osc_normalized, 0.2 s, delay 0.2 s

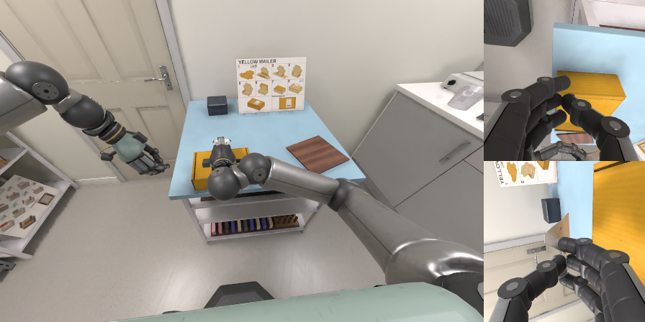R 571 19 163, 93 3 -36, -36 -1 -93, 0, tips 0 -6 144, 23 3 145, 0 8 147, -23 -1 145. L 515 226 145, 3 -42 -91, 100 4 1, 0, tips 0 5 145, 23 -3 146, 0 -10 147, -23 -3 146. Base. Head -6 47. Camera 131 -7 557, 68 -7 -73, -10 -99 0

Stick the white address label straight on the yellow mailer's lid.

[0.007, -0.003, -0.004, 0.000, 0.000, 0.000, 1.00, 0.000, 0.000, 0.000, 0.000, 0.000, 0.000, 0.000, -0.007, -0.005, 0.000, 0.000, 0.000, 0.007, -0.003, -0.003, 0.000, 0.000, 0.000, 1.00, 0.000, 0.000, 0.000, 0.000, 0.007, 0.000, 0.000, 0.000, 0.000, 0.000, 0.000, 0.000, -0.027, -0.009, 0.000, 0.000, 0.000]
